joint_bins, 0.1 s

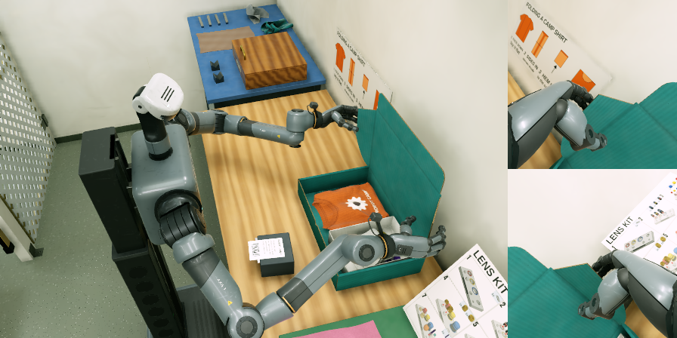R joints 18 49 -12 102 13 -33 122, 720 -329 285, 75 62 -22, 64 -77 -1, 60, tips 16 8 124, 27 84 125, 6 85 125, -16 85 121. L joints 35 47 -38 102 -9 -45 150, 732 155 287, 74 -64 -21, -66 -75 1, 59, tips 17 -8 123, 27 -84 124, 6 -84 124, -16 -85 121. Torso joints 630. Base. Camera 150 -935 1214, 12 71 -69, 97 -23 -6

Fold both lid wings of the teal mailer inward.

127 128 129 130 127 128 128 160 128 128 128 128 128 128 128 128 128 128 128 128 127 128 128 129 127 127 128 159 128 128 128 128 128 128 128 128 128 128 128 128 128 128 128 128
